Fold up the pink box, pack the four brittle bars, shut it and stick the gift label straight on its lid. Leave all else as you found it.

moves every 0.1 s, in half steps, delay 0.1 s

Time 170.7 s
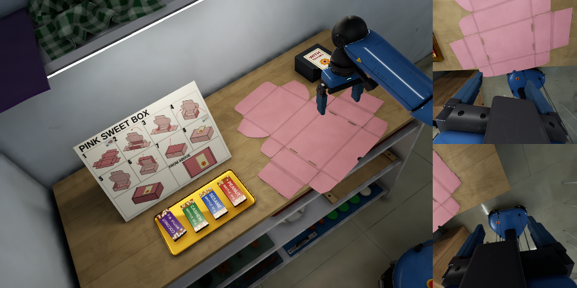C551 R656685439500600500595500531094e709644382 L555677407500600500595500531094e605643350

hold
B501501502
B505505507
B511510514
B516515521
B519519527
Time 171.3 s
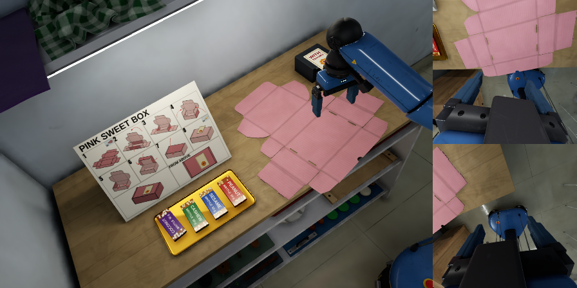C551 R649684440499600500594500534094e705644384 L549676404500600500594500534094e602643350

B523523532
B527527537
B529529540
B530531543
B531532545
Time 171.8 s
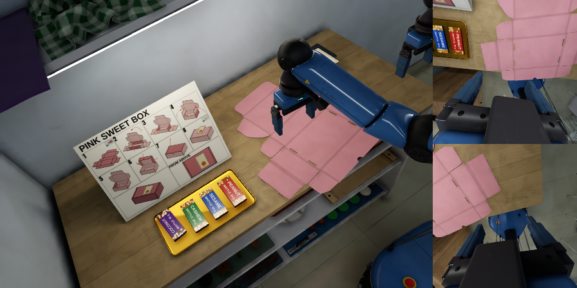C551 R614685442500600500589500546094e679644393 L520677393500600500589500546094e581643347

B531532544
B531531543
B529530542
B527528539
B524524534
